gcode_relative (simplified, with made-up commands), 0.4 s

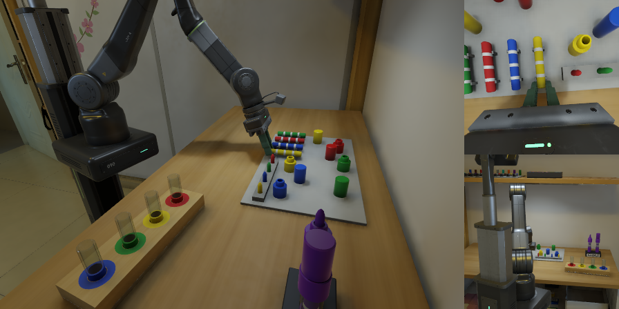R 590 233 28, 33 9 -94, 29 -96 0, 16. Base. Camera 934 -409 370, -55 71 -44, 81 59 -5

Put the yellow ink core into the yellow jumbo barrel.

G91 G1 X-1.3 Y-7.8 Z27.7 A-1.3 B1.3 C1.2 S10.3
